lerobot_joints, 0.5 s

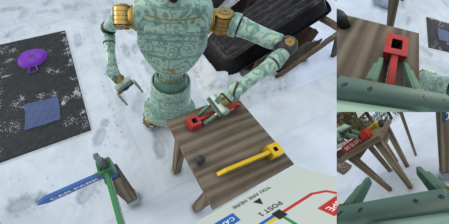R joints -38 32 4 122 -73 35 -94, 310 -215 695, 66 68 -31, 62 -73 -28, 110. L joints 101 66 -115 120 -105 25 -17, 493 180 785, 33 -63 -71, -89 -46 0, 46. Torso joints 201. Base. Camera 997 18 1565, -56 -2 -83, -5 100 1
{"right_j1.pos": -37.6, "right_j2.pos": 32.2, "right_j3.pos": 4.1, "right_j4.pos": 122.0, "right_j5.pos": -72.8, "right_j6.pos": 34.7, "right_j7.pos": -94.5, "right_grip.pos": 100, "left_j1.pos": 101.4, "left_j2.pos": 66.0, "left_j3.pos": -115.4, "left_j4.pos": 120.0, "left_j5.pos": -104.6, "left_j6.pos": 25.0, "left_j7.pos": -17.3, "left_grip.pos": 42, "t1.pos": 200.5, "forward.pos": 0.0, "left.pos": 0.0, "turn_left.pos": 0.0}

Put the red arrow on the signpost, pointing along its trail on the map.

{"right_j1.pos": -37.6, "right_j2.pos": 32.2, "right_j3.pos": 4.1, "right_j4.pos": 122.0, "right_j5.pos": -72.8, "right_j6.pos": 34.7, "right_j7.pos": -94.5, "right_grip.pos": 100, "left_j1.pos": 100.3, "left_j2.pos": 65.0, "left_j3.pos": -115.1, "left_j4.pos": 119.2, "left_j5.pos": -106.0, "left_j6.pos": 24.3, "left_j7.pos": -15.7, "left_grip.pos": 5, "t1.pos": 200.5, "forward.pos": -0.1, "left.pos": 0.0, "turn_left.pos": 0.0}
